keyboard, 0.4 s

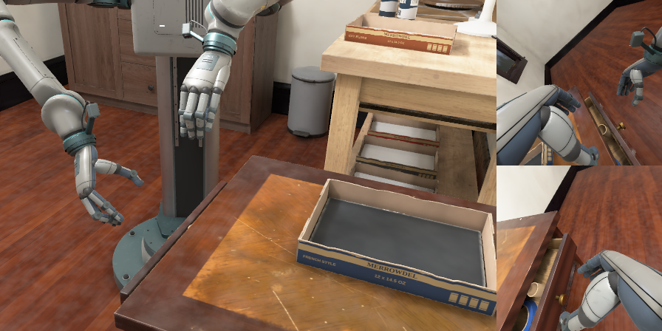R -223 515 811, 82 57 4, -29 48 -83, 74, tips 15 3 122, 21 92 122, 4 93 123, -13 93 120, -28 93 103. L -81 352 840, 0 100 1, 36 -1 93, 75, tips 15 -2 122, 21 -92 122, 4 -93 123, -12 -93 119, -28 -93 103. Camera 658, 2 46 89, 100 -5 0

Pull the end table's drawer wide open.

R> d26 f54 w1 i5 e9 l13 L> a1 f1 w1 x1
